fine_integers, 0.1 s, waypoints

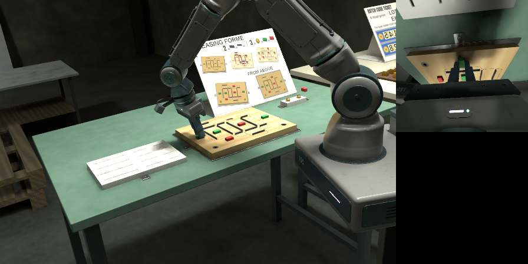R 426 -286 39, -27 -10 -96, 36 -93 0, 13. Base. Camera 554 857 517, -10 -92 -38, -98 15 -10
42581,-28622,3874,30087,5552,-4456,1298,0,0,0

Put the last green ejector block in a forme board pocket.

42585,-28623,3766,29970,5506,-4502,2698,25,-4,6
